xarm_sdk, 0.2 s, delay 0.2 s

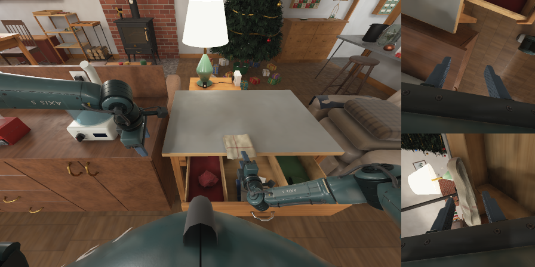R 512 -196 754, 98 2 -21, -21 -2 -98, 50. L 439 188 941, 21 2 -98, -97 -10 -21, 62. Base. Head 0 45. Camera 111 0 1320, 71 0 -71, 0 -100 0
right.set_servo_cartesian([511.9, -195.6, 754.3, -102.4, -0.7, -88.8])
right.set_gripper_position(385)
left.set_servo_cartesian([438.7, 187.7, 941.4, -167.8, 0.1, -83.9])
left.set_gripper_position(477)
base.move(0.0, 0.0, 0.0)
head.move(0.0, 45.1)

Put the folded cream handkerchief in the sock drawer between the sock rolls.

right.set_servo_cartesian([527.7, -195.7, 752.5, -101.9, -0.7, -88.8])
base.move(0.0, 0.1, 0.0)
